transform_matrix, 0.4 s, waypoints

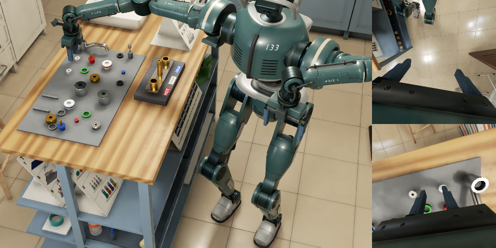R 281 -789 53, 4 -9 -99, -94 -34 0, 40. L 344 237 257, 0 0 -100, 0 100 0, 110. Base. Camera 1496 675 1485, -57 -41 -71, -58 81 0
right matrix: 0.340 -0.940 0.038 0.281 -0.935 -0.342 -0.093 -0.789 0.100 -0.004 -0.995 0.053; gripper: 0.040
left matrix: -1.000 -0.002 0.000 0.344 -0.002 1.000 0.000 0.237 0.000 0.000 -1.000 0.257; gripper: 0.110
base: 0.000 0.000 0.000

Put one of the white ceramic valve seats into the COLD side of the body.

right matrix: 0.333 -0.942 0.041 0.257 -0.936 -0.336 -0.104 -0.792 0.111 -0.004 -0.994 0.035
left matrix: -1.000 -0.002 0.001 0.343 -0.002 1.000 0.000 0.237 -0.001 0.000 -1.000 0.257
